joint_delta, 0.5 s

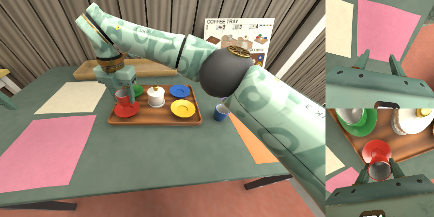R joints 121 -13 -82 54 -131 125 -140, 584 103 90, -1 -1 -100, -29 -96 1, 53. L joints 136 74 -87 112 161 -142 7, 481 381 147, 2 0 -100, -100 0 -2, 56. Torso joints 106. Base. Head -6 46. Camera 266 -8 353, 69 -7 -72, -10 -100 0

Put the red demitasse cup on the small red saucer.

R495480496455500484484492 L500500500500500500499500 E500500
